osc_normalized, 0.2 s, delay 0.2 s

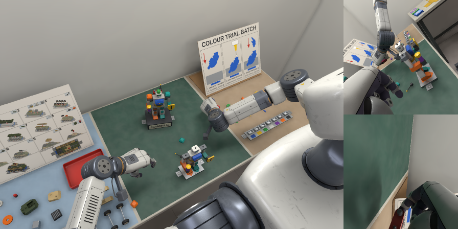R 566 -261 54, 24 -76 -60, 95 30 0, 22, tips 15 19 124, 15 70 126, 6 43 66, -10 41 58, -21 40 53. L 384 203 153, 2 -26 -97, -9 96 -26, 25, tips 14 -19 124, 15 -75 125, 6 -43 74, -10 -40 66, -21 -39 59. Base. Camera 40 340 960, 51 -34 -79, -50 -87 5

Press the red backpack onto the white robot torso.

[-0.051, 0.102, 0.162, 0.161, 0.064, 0.137, 0.85, 0.000, 0.000, 0.000, 0.000, 0.000, 0.000, 0.000, 0.007, -0.009, 0.000, 0.000, 0.000, 0.000, 0.000, 0.000, 0.000, 0.000, 0.000, 0.000, 0.000, 0.000, 0.47, 0.000, 0.000, 0.000, 0.000, 0.000, 0.000, 0.000, 0.000, 0.000, 0.000, 0.000, 0.000, 0.000, 0.000, 0.000, 0.000, 0.000, 0.000]
